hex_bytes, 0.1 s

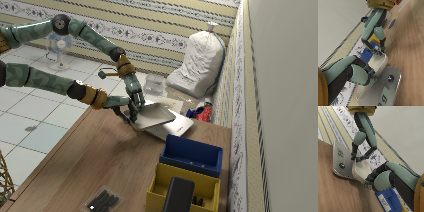R -12 567 827, 48 88 2, 85 -47 25, 0, tips 12 33 105, 18 42 104, 4 47 106. L 10 567 907, 32 93 -17, -48 32 82, 0, tips 13 -34 104, 17 -45 105, 4 -44 106. Camera 621, 8 52 85, 99 -15 0

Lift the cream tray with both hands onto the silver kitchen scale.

800800800800800800FFF800800800800800800800800800800800800800800800FFF800800800800800800800800800
